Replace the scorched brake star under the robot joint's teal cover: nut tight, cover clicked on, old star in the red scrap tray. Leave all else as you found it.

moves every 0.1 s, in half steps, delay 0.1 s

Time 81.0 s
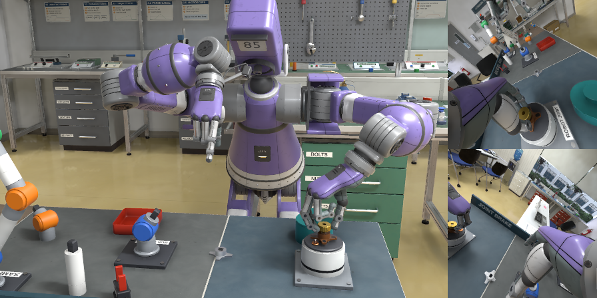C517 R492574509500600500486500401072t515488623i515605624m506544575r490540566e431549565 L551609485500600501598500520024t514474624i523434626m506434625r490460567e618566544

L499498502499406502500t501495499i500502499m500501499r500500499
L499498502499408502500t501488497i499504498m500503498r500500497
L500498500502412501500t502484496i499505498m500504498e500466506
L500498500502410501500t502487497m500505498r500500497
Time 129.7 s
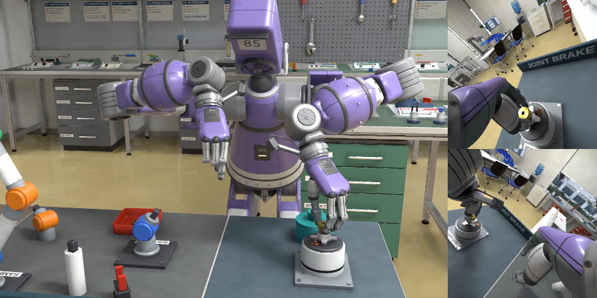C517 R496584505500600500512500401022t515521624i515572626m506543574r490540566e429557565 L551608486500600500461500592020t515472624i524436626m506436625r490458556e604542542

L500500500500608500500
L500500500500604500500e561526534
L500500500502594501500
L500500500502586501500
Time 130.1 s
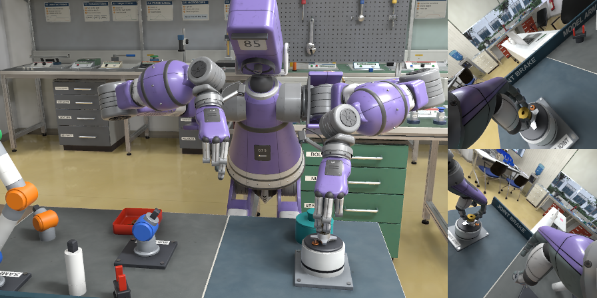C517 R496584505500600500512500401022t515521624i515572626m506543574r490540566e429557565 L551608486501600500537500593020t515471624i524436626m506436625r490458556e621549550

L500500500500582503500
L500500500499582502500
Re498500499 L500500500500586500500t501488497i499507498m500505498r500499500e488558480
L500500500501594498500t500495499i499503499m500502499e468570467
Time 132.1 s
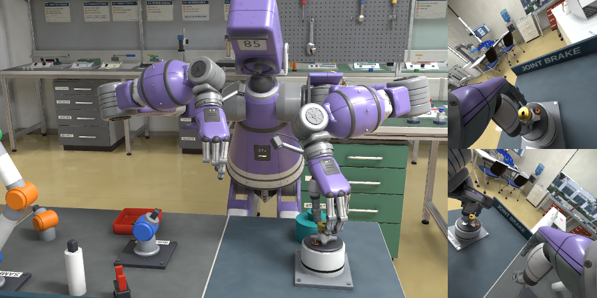C517 R496584505500600500512500401022t515521624i515572626m506543574r490540566e429557565 L551608486499600500455500589035t515478624i524427626m507428625r490460566e610552542

L499502502501386498500e398490468
L499502502503388500500e395470481
L499500502501388498500e393468490
L500498500501388498500t500499500i500503499m500501500e399488492
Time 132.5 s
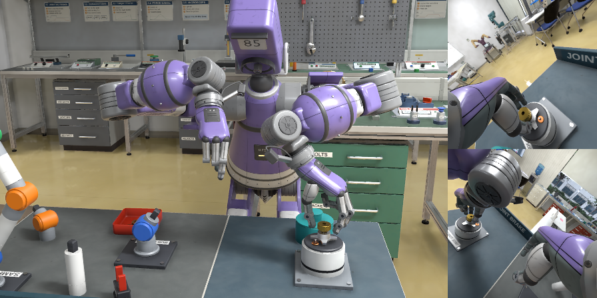C517 R496584505500600500512500401022t515521624i515572626m506543574r490540566e429557565 L551609486499600500403499526035t515478624i524427626m507428625r490460566e589548536

L500498500500386500500t500495500i500507499m500504500
L500500500500392500500i500506500e424532493
L500502500501430498500t500496500i500504500m500504500
L498498499500472500500t500501500i500504500m500504500
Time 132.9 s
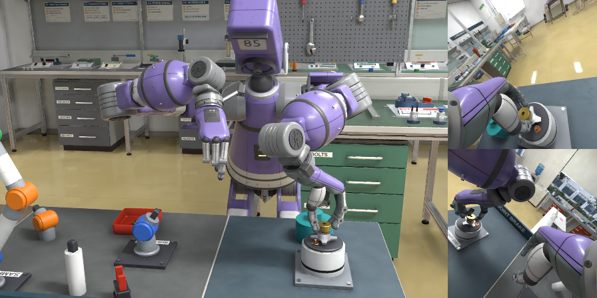C517 R496584505500600500512500401022t515521624i515572626m506543574r490540566e429557565 L551609486500600500414500448027t515475624i524433625m507432625r490460566e570550534

Li500504500m500504500
L503500500500500500500i499500500m500504500
Lt501494499i499501499m500501499
L498500499500528500500t501488497i499504498m500503498r500500498e510476506
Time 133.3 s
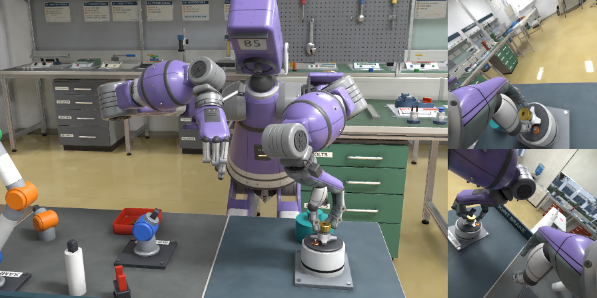C517 R496584505500600500512500401022t515521624i515572626m506543574r490540566e429557565 L551608486500600501417500444025t515476624i524435625m506436625r490460566e568552534

L498500499500574500500t501484496i499506498m499504498r500500497
L500500500500602500500t500490498
L502498501499610502500t500490498r500500497
L502500501499610502500t500489497i499507498m500505498r500500497
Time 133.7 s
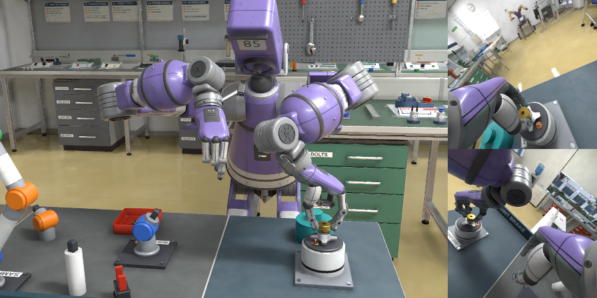C517 R495584505500600500512500401022t515521624i515572626m506543574r490540566e429557565 L551609486500600501400500496021t515472624i523436625m506436624r490460563e574544536

L502500501500612500500t500486496m500505498e591478520
L500500500500610500500t500485496i499507498r500500497e601506518
L500500500500612500500t500485496i499508498m500506498
L500500500500610503500r500499497e610532528
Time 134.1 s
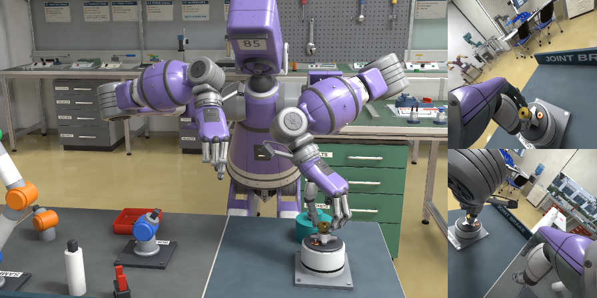C517 R496584505500600500512500401022t515521624i515572626m506543574r490540566e429557565 L551609486500600500430500571021t515472624i523436625m506436624r490460559e594540540

L502500501500612503500
L503500500500610500500
L500500500500606500500i499509498r500499499e571524537
L500500500500598503500
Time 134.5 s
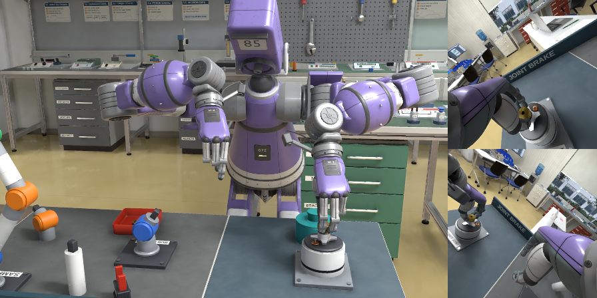C517 R496584505500600500512500401022t515521624i515572626m506543574r490540566e429557565 L551609486500600500496500600020t515471624i523436625m506436624r490459557e615546547

L503500500500592503500
L503500500500586500500t500486496r500499499
L501500498500582500500
Re498500499 L501500498502582501500e498546487
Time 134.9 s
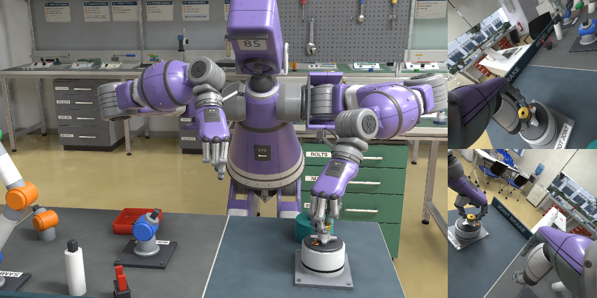C517 R496584505500600500512500401022t515521624i515572626m506543574r490540566e429557565 L551609486500600500561500580020t515471624i524436625m506436625r490458556e624552551

Re498500499 L500500500500584500500t500490497i499506498m500505498e485564477
L500502500500596500500t500497499i500502499m500501499e462566462
L500502500500598500500t500501500i500499500m500499500
L500500500500562500500t500501500i500499500m500498500
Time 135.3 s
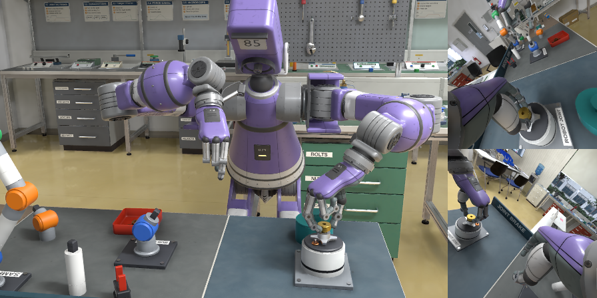C517 R496584505500600500512500401022t515521624i515572626m506543574r490540566e429557565 L551609486500600500598500518022t515472624i524435625m506435624r490457556e621564547

L500500500500512500500t500502500i500498500m500498500
L502500501500456500500t499502500i500497500m500497500
L503502500498414499500t499505500i500494500m500495500r500501502
L500500500500402500500t500504500r500501505e548468539
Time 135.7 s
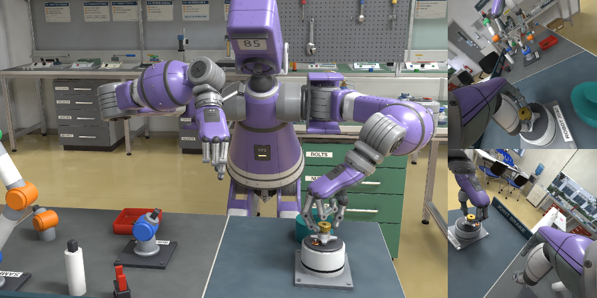C517 R496584505500600500512500401022t515521624i515572626m506543574r490540566e429557565 L551609486500600501597500524027t515475624i524432625m506433624r490457556e618566545

L497498500500408500500m500496501r500501506
L497498500500410500500r500501505
L499502502500412500500i500499500r500501505e497472503
L500500500499408502500r500501504
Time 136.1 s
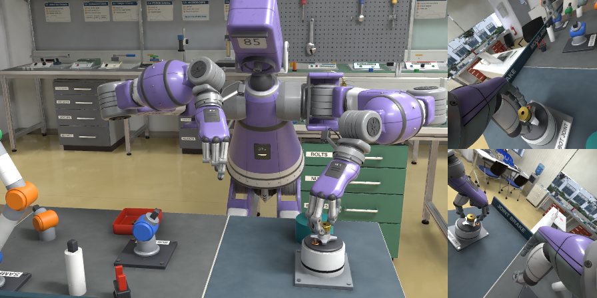C517 R496584505500600500512500401022t515521624i515572626m506543574r490540566e429556565 L551609486501600501561499579035t515478624i524428625m506428625r490459562e625560551

L500498500500400500500m501500500e464474477
L498496499500392500500
L498500499500388500500r500500501e426474458
L500502497500386500500
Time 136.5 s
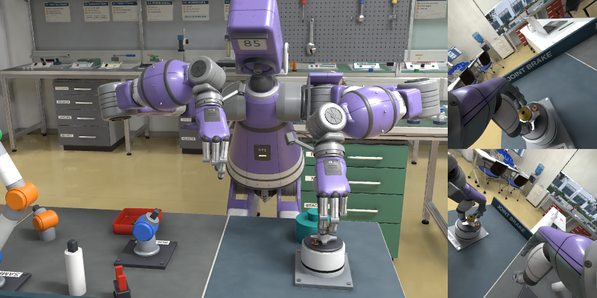C517 R496584505500600500512500401022t515521624i515572626m506543574r490540566e429557565 L551609486499600501490499599035t515478624i524428625m507428625r490460565e618554546

L500498497501388498500
L499500502501390498500e403498462
L497502503501386498500e396482471
L499504502501386498500e389466482
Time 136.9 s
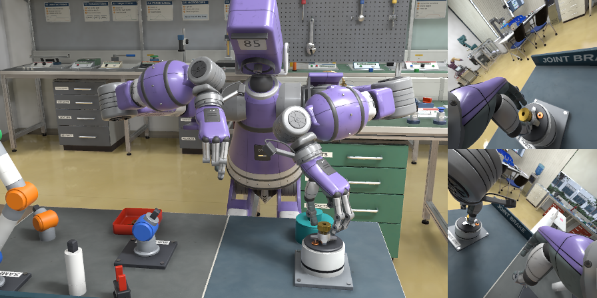C517 R496584505500600500512500401022t515521624i515572626m506543574r490540566e429557564 L551609486499600500420499560035t515478624i524428625m507428625r490460566e600552538

L499500502501388498500e391472489
L500498500501388498500t500498501i500503500m500503500e405494495
L500498500500390500500t500493501i500508500m500505500
L500500500500398500500t500491500i500505500m500505500e427532493
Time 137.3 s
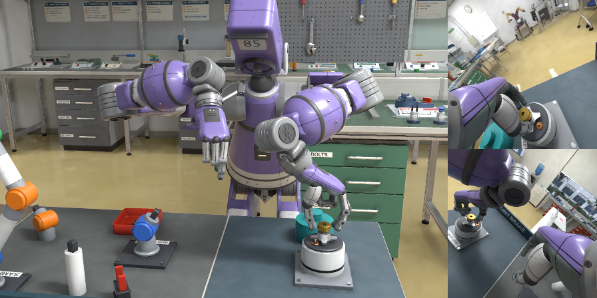C517 R496584505500600500512500401022t515521624i515572626m506543574r490540566e429557565 L551609486500600500402500480033t515478624i524429625m507429625r490460566e577547535

L499502502500434500500t500494500i500505500m500505500
L498498499500478500500t500498500m500503500
Lt501494498i500503499m500502499r500500499
Lt502488497i499505499m499504498r500500497
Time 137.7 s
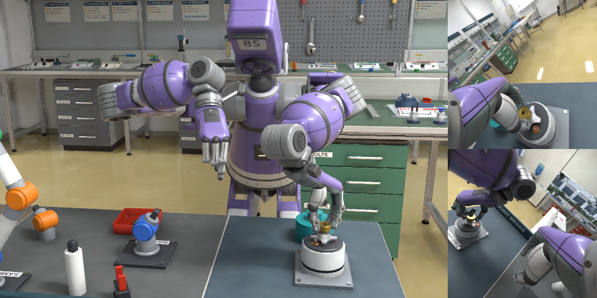C517 R496584505500600500512500401022t515521624i515572626m506543574r490540566e429557565 L551609486500600500418500443024t514473625i524434626m507434626r490460566e567552534

Lt503482494i499508498m499506497
Lt503483495r500500497
L503500500500526500500t503483495i499509498m500507498r500500497e513476506
L503500500500570500500
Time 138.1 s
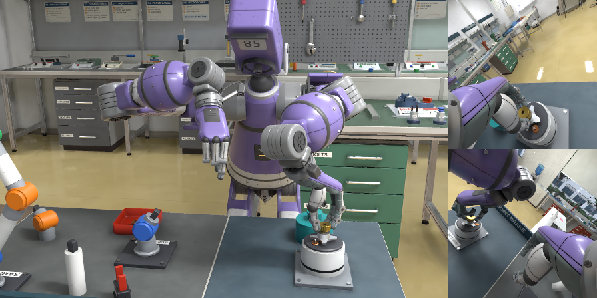C517 R495584505500600500512500401022t515521624i515572626m506543574r490540566e429557565 L551609486500600501416500445020t514471624i524435625m506435624r490460563e567552534

L503498500500600500500r500500497
L503500500499610502500r500500497
L503500500499614502500
L501500498500612500500r500499497e591478520
